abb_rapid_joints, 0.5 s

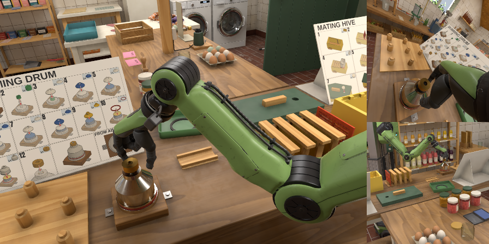R joints 37 1 96 -96 1, 631 -161 995, 0 0 -100, 100 -2 0, 30, tips 15 18 124, 14 81 126, 6 43 74, -10 40 66. Torso joints 725. Base. Camera 333 196 1362, 38 -76 -52, -91 -41 -7
MoveAbsJ [37.3,0.7,96.3,-96.4,1.1], vmax, fine, tool0;
g_MoveTo 29.6;
Set_thumb [14.7,17.6,124.3];
Set_index [14.3,81.3,125.5];
Set_middle [6.3,43.1,74.2];
Set_ring [-10.0,40.1,66.0];
Set_torso [725.0];
Set_base [0.0,0.0,0.0];

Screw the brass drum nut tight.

MoveAbsJ [34.1,-0.1,102.9,-100.3,0.3], vmax, fine, tool0;
g_MoveTo 24.9;
Set_thumb [14.8,17.5,124.3];
Set_index [15.9,71.2,125.3];
Set_middle [6.3,43.2,73.6];
Set_ring [-10.0,40.1,66.1];
Set_base [0.0,0.0,-0.1];
